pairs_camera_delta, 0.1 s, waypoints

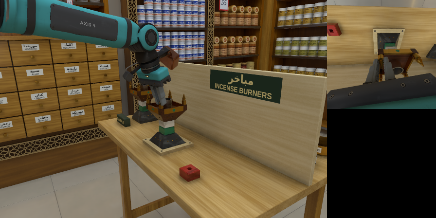R -10 -28 837, 25 84 47, -70 -18 69, 13. Camera 395, -3 -96 -27

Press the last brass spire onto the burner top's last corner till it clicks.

position x=+1 y=+16 z=+6 rotation rx=-0.1 ry=-0.4 rz=-0.2 grip=-13
